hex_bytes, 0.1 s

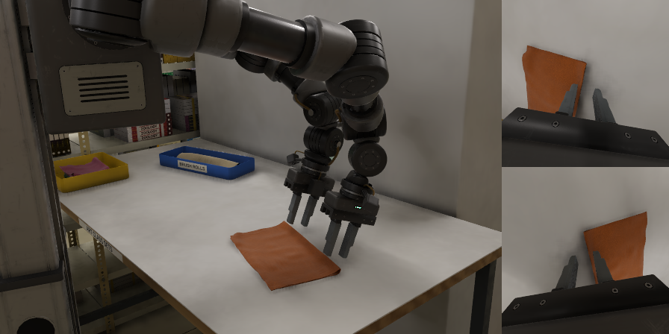R 164 483 955, -31 94 -12, -88 -33 -34, 30. L 98 483 1128, -31 94 -12, 88 33 33, 30. Base. Camera 514, -1 29 96, 100 4 0

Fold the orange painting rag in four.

8027F978F8967F97FEBAD7FE80579076F8067FFBA6800800800
